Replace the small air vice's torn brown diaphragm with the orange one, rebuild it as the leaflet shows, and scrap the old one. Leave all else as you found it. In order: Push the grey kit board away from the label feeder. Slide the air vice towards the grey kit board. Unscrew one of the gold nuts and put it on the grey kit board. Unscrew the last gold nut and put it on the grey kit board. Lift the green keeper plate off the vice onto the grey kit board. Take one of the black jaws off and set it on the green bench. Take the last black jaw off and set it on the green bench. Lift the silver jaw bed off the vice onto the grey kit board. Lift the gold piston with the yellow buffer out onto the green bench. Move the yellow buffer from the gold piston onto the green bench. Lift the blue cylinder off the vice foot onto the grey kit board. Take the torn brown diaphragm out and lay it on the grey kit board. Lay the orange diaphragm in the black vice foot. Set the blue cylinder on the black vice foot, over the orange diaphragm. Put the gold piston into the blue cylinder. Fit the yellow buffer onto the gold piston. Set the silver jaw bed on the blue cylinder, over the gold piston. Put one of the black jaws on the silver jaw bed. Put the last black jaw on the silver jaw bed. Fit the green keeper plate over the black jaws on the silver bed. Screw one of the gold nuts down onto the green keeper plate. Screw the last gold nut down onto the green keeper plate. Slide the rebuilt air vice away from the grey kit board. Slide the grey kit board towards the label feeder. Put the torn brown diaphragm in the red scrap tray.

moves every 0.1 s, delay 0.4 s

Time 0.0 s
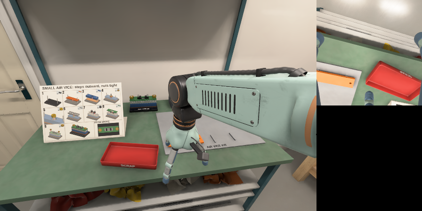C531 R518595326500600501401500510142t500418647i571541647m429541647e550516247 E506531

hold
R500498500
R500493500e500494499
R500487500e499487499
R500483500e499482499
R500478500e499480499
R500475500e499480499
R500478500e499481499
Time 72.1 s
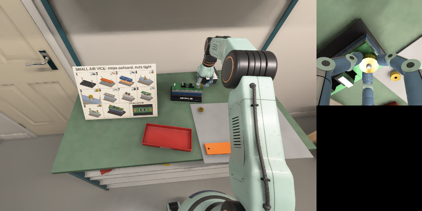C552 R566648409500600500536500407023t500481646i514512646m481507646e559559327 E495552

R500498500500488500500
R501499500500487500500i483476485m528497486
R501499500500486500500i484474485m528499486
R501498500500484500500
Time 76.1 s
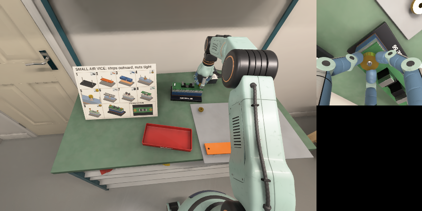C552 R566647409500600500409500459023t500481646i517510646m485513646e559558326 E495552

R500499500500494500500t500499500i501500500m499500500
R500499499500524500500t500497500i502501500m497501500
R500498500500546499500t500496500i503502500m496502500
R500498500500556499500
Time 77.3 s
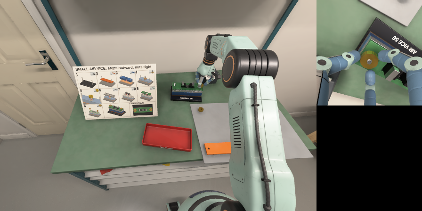C552 R566645409500600500401500513034t500475647i522512647m479514647e559558326 E495552

R500500500500558499500
R500500500500559499500
R500500500500558500500
R500500500500558500500
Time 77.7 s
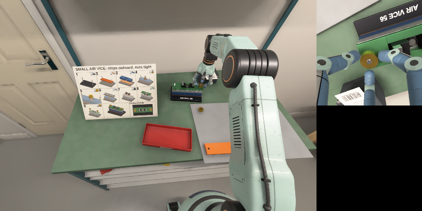C552 R566645409500600500448500586034t500475647i522512647m479513647e559558326 E495552

R501500500500559499500
R500500500500558499500
R500500500501559500500m499500500
R500500500501559500500
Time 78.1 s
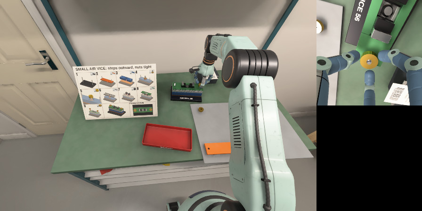C552 R566645409500600500534500594034t500475647i522512647m479513647e559558326 E495552

R500500500500558499500
R500501500500558499500
R500502500500558500500
R500501500500559500500
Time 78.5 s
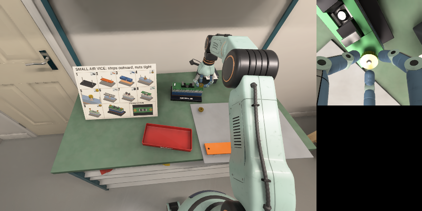C552 R566645409500600500595500531034t500475647i522512647m478513647e559557326 E495552

R500502500500558499500t500505500i495497500m505497500
R500502500500558499500
R500502500500555500500t500505500i495497499m505496499
R500501500500534500500t500501500i498499499m502498499
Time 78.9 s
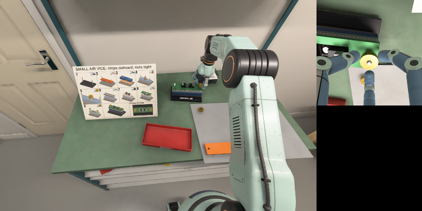C552 R566646409500600500584500445034t500475647i522512647m478513647e559558326 E495552

Rt500507497i489495495m510493495
Rt500515493i480490489m519488489
R500500500500500500500t500519490i475487485m524485485
R500499500500496500500t500517492i477489487m522487487
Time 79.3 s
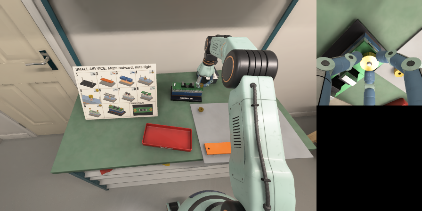C552 R566647409500600500517500402027t500479647i519510647m481511647e559558327 E495552

R500499500500475500500t500514493i481491489m518489489
R500499500500453500500t500512494i483492491m516490491
R500499500500444500500t500511495i485492492m515492492
R500499500500442501500t500510496i487492493m515493493
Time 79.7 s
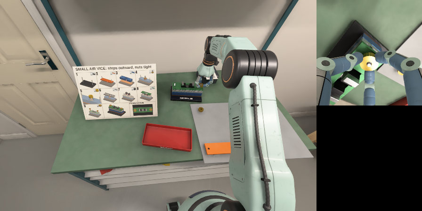C552 R566647409500600500514500401023t500481646i517509646m483510646e559558327 E495552

R500499500500442501500t500509496i488493494m514494493
R500499500500441501500m513494494
R500499500500441500500t500509496i489493494
R500499499500442500500
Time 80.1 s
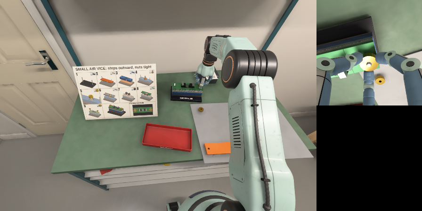C552 R566647409500600500575500433024t500480646i516510646m482510647e559558327 E495552

R500499499500441501500t500508496i489494495
R500499500500441501500
R500499500500442501500i489494495m512494495
R500499500500441500500m512495495
